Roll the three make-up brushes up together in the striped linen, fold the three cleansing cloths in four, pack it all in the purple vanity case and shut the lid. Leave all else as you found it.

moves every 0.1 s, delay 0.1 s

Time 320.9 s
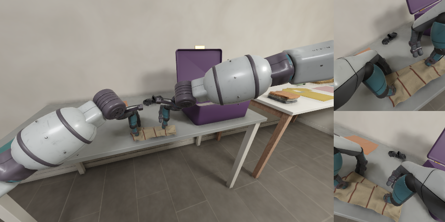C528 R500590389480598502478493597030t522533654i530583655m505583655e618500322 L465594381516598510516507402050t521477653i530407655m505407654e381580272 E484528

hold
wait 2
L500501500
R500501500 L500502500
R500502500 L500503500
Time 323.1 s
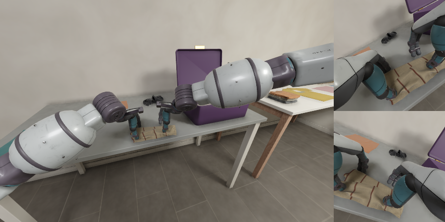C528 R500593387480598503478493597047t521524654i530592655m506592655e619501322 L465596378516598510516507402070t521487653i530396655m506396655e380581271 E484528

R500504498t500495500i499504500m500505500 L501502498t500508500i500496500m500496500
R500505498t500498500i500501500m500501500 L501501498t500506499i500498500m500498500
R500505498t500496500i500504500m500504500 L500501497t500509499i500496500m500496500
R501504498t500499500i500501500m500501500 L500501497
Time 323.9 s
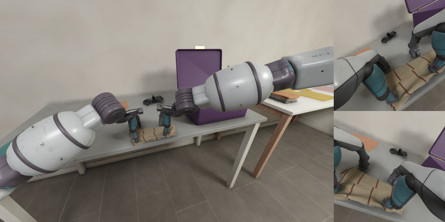C528 R500596385480598503478493597059t521518653i530598655m506598655e619502322 L465596376516598510516507401091t522500653i530389655m506388655e380582270 E484528

R501502498t500493500i500504500m500504500 L500501498t499505500i500496500m500496500
R501502498t500496500i500502500m500502500 L501501498i500497500m500497500
R501501497t499492500i500505500m500505500 L501501498t499504500i500496500m500496500
Rt499495499i500502500m500502500 L500501498t500504500i500496500m500496500
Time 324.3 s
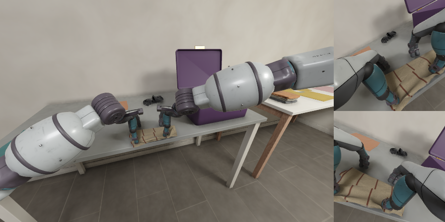C528 R501596384480598502478493597066t522515653i530601655m506602655e620502322 L466596375516598510516507401099t521504653i530384655m506384655e380582270 E484528

R500502498t499492499i500504500m500504500 L500501498m500496500
R500502498t500495499i500502500m500502500 L500501498t500504499i500496500m500496500
R501501497t500492500i500505500m500505500 L500501498
Rt500490500i500507500m500507500 L500501498
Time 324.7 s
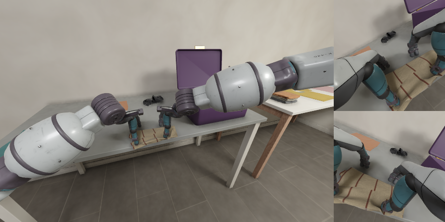C528 R501596383480598502478493597077t521508653i530605655m506605655e620502322 L466596374516598510516507401108t522507653i530379655m506379655e380582270 E484528

Rt500491500 L500500499
Lt499500500
hold
Rt499500500 Lt499499501
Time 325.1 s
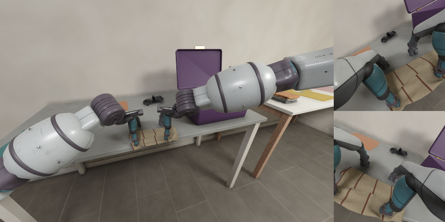C528 R501596382480598502478493597093t522499653i530612655m505612655e620502322 L466596374516598510516507401111t522509652i530378655m506378655e379582269 E484528

Rt499501500 Lt499498501
Rt499502501
R500499500t500503501 L500498500t499498501
R501496500t500504501 L499492500t499498500
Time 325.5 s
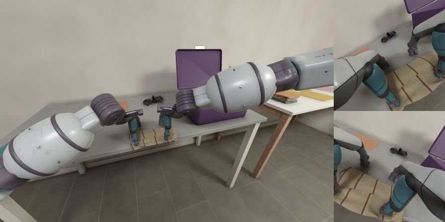C528 R501596382480598502478493597093t521499653i530612655m505612655e620502322 L466596374516598510516507402110t521508653i530378655m506378655e379582269 E484528

R502492500t500504500 L499485500
R502488500 L498480499t500499500
R501486500t500501500i500498500m500497500 L494479498500501501500t501500500
R500486500t500503500i500495500m500495500 L487481498
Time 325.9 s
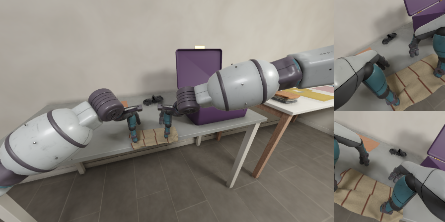C528 R502593382480598502478493597088t521503653i530612655m505612655e621501320 L465591374516598510516508402108t521506653i530378655m506378655e379580270 E484528

R498487500500501499500t500504500i500496500 L481484498499500502500
R495487498500501498500t500504500i500496500m500495500 L477488497e488487493
R492489497499500496500t500504500i500496500m500495500 L475490497499500502500t500501500m500499500
R491493497499500495500t500504500i500496500 L475494497499500503500
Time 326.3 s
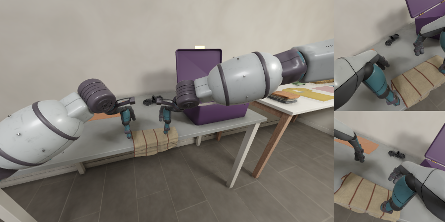C528 R501587382481598503479493597080t521507653i530608655m506607655e620497319 L458584373514599509515507401108t521506653i530378655m506378655e375575268 E484528

R489497498499501494500t500504500 L477498497500500503500
R487499498499501493500t500499500i500501500e477493509 L477500497500500503500
R486500498499501492500t500504500i500497500m500498500e476498511 L477500497499500503500
R486501498499501492500t500501500i500499500m501500500e478500511 L478499497499499503500
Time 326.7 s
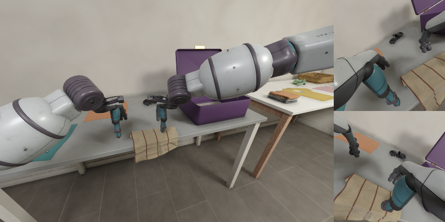C528 R497585381490599501479496598073t521510653i530604655m506603655e612493322 L448582371509599509514507401109t521507653i530378655m506377655e371573264 E484528

R488501498499501494500e481502510 L483499498
R490501498499501496500t500501500m500501500e486504508 L487500498500500502500
R494501499500500497500e491505506 L491500498
L496500499
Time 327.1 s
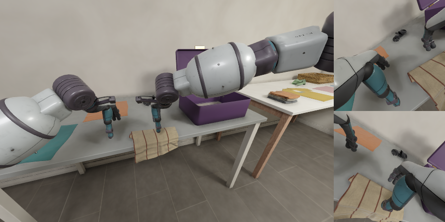C528 R492586380499600500480500598071t522512653i530603655m506603655e605493326 L440582370506600508515507401109t521507653i530378655m506377655e367571260 E484528

hold
hold
hold
hold
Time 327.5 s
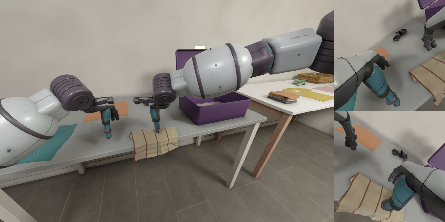C528 R492586380500600500480500598070t522512653i530603655m506603655e604494326 L439582370506600508515507401109t521507653i530378655m506377655e367571259 E484528

hold
hold
hold
hold
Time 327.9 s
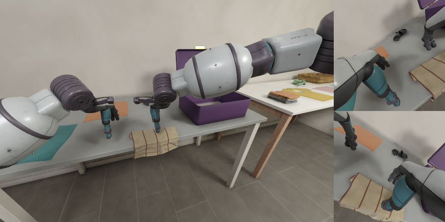C528 R492586380500600500480500598070t522512653i530603655m506603655e604494326 L439582370506600508515507401109t521507653i530378655m506377655e367571259 E484528

hold
hold
hold
hold
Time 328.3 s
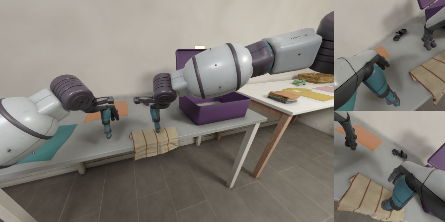C528 R492586380500600500480500598070t522512653i530603655m506603655e604494326 L439582370506600508515507401109t521507653i530378655m506377655e367571259 E484528

hold
hold
hold
hold
R500505497e502506502
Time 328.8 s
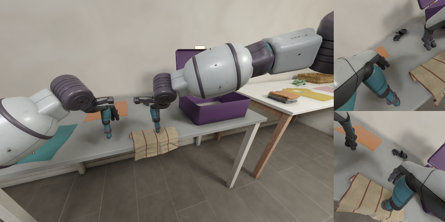C528 R492586380500600500480500598070t522512653i530603655m506603655e604494326 L439582370506600508515507401109t521507653i530378655m506377655e367571259 E484528

R501510494e504514504
R502514494501500500500e505518505
R501514497e504517505
R500514498
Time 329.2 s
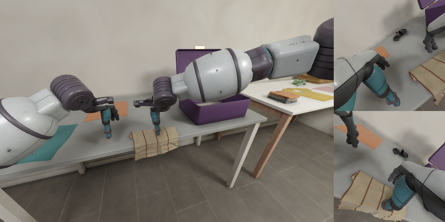C528 R492589378500600501480499598070t522512653i530603655m506603655e605499328 L439582370506600508515507401109t521507653i530378655m506377655e367571259 E484528

R500513499
R500509499
hold
hold
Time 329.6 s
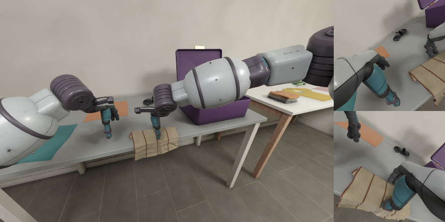C528 R492595378500600501480499598070t522512653i530603655m506603655e605502329 L439582370506600508515507401109t521507653i530378655m506377655e367571259 E484528

hold
R500500501
R500502501
R500503500
R500503500
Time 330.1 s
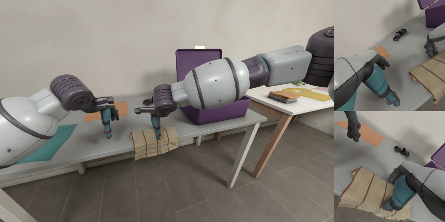C528 R492595378500600501480499598070t522512653i530603655m506603655e605502329 L439582370506600508515507401109t521507653i530378655m506377655e367571259 E484528

R500503500
R500504500
hold
hold
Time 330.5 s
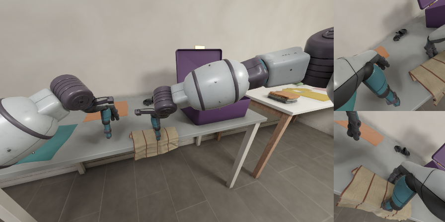C528 R492596378500600501480499598070t522512653i530603655m506603655e605503329 L439582370506600508515507401109t521507653i530378655m506377655e367571259 E484528

hold
Rt500503500i500497500m500497500
Ri500498500m500499500
Rt500507500i500496500m500498500
Rt500510499i500494499m500496499
Rt500509499i500494499
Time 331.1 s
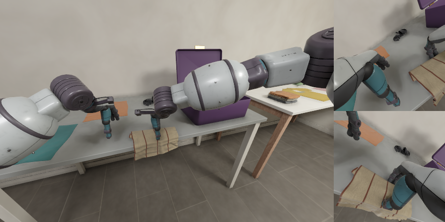C528 R492596378500600501480499598063t522517653i530600655m506601655e605503329 L439582370506600508515507401109t521507653i530378655m506377655e367571259 E484528

Rt500508499i500494499m500495499
Rt500506500i500494500m500495500
Rt500505500i500495500m500495500
Rt500505500i500495500m500496500
